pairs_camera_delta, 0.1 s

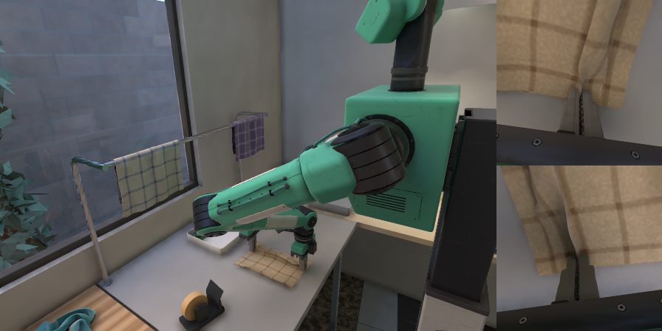R 19 341 1147, 6 94 34, -58 31 -76, 2. L 204 374 1027, 6 94 34, 58 -31 75, 2. Base. Camera 730, -5 -94 -34

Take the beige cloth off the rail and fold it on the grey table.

R: position x=+0 y=+2 z=+1 grip=+10 | L: position x=+0 y=+1 z=+1 rotation rx=+0.0 ry=+0.0 rz=+0.0 grip=+10 | base forward=+0 left=+0 turn_left=+0.0
